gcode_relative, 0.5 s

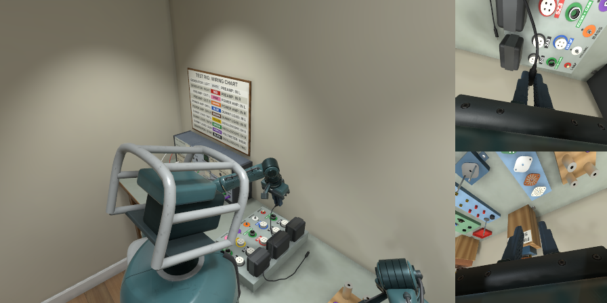R 531 -195 1118, 50 0 -87, 0 100 0, 28. L 531 396 1046, 29 10 -95, -35 94 -1, 11. Base. Camera -27 -431 1779, 33 83 -44, 93 -38 -2

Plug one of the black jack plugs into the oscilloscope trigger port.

T2 G91 G1 X18.9 Y-54.1 Z-1.1 A0.2 B0.0 C-3.4 S0.4
M100 (base) 2.0 21.5 3.2
